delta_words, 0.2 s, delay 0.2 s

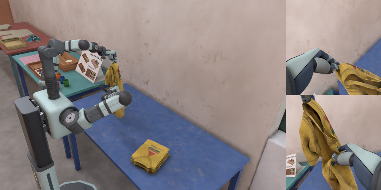R -216 834 1513, -40 30 87, 88 -16 46, 0, tips 17 59 94, 17 71 108, 4 31 101, -11 56 102. L -190 642 1552, 26 94 22, -72 34 -60, 0, tips 12 -35 104, 18 -42 105, 3 -39 105, -10 -38 102. Base. Camera 1151, 1 51 86, 100 -2 0

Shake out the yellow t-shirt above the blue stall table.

R right 1 away 1t500512490i500487500m501495497r500501501 L right 0t507460473i496527484m502512493r500501501 B500500500
